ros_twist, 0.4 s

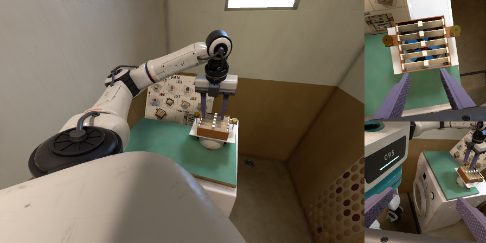R 335 -118 442, -26 77 -58, 92 38 8, 128. L 436 440 227, 19 12 -97, 71 -70 5, 60. Base. Head 63 36. Camera 110 78 533, 37 72 -58, 89 -46 0

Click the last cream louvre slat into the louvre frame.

right_twist: {linear: {x: 0.000, y: 0.000, z: 0.000}, angular: {x: 0.00, y: 0.00, z: 0.00}}
right_gripper: {position: 0.128}
left_twist: {linear: {x: -0.072, y: -0.038, z: 0.084}, angular: {x: 0.05, y: -0.24, z: 0.00}}
left_gripper: {position: 0.060}
cmd_vel: {linear: {x: 0.000, y: 0.000}, angular: {z: 0.000}}
head: {pan: 0.00, tilt: 0.00}
